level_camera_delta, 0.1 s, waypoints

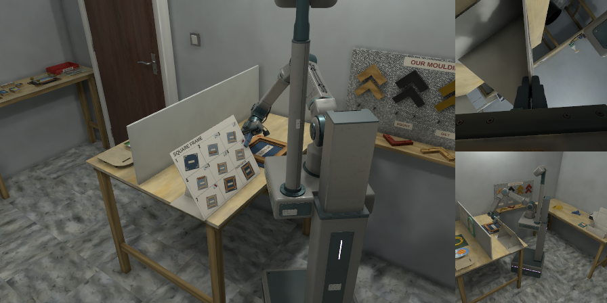R 48 836 1521, -36 37 -85, 70 -50 -51, 3. Base. Camera 972, -2 50 87, 100 4 0

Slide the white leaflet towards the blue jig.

R495500537501501500497 B500500500
